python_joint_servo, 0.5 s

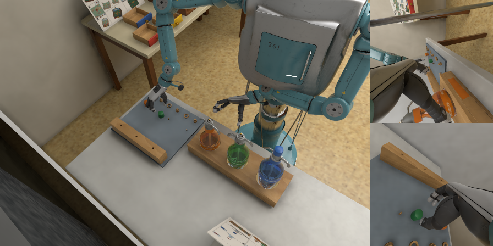R joints 50 78 -105 100 1 -41 119, 341 -497 831, 1 -1 -100, 85 -53 1, 48, tips 15 16 125, 24 78 126, 7 79 126. L joints 29 6 -101 92 -36 -46 8, 268 -156 852, 80 -15 -57, 19 98 0, 96, tips 16 19 119, 21 -113 121, 4 -113 122. Torso joints 420. Base. Camera 970 132 1896, -46 -35 -82, -50 86 -9
right.servo_j([0.876, 1.358, -1.829, 1.746, 0.011, -0.714, 2.070])
right.gripper.move(0.048)
right.move_thumb(0.015, 0.016, 0.125)
right.move_index(0.024, 0.078, 0.126)
right.move_middle(0.007, 0.079, 0.126)
left.servo_j([0.498, 0.110, -1.757, 1.600, -0.628, -0.798, 0.131])
left.gripper.move(0.096)
left.move_thumb(0.016, 0.019, 0.119)
left.move_index(0.021, -0.113, 0.121)
left.move_middle(0.004, -0.113, 0.122)
torso.move(0.420)
base.move(0.000, 0.000, 0.000)

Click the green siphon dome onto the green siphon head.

right.servo_j([0.868, 1.263, -1.899, 1.629, -0.082, -0.695, 2.207])
right.move_thumb(0.015, 0.015, 0.125)
right.move_index(0.024, 0.079, 0.126)
left.servo_j([0.498, 0.110, -1.758, 1.602, -0.627, -0.800, 0.130])
left.move_thumb(0.015, 0.019, 0.119)
left.move_index(0.021, -0.116, 0.119)
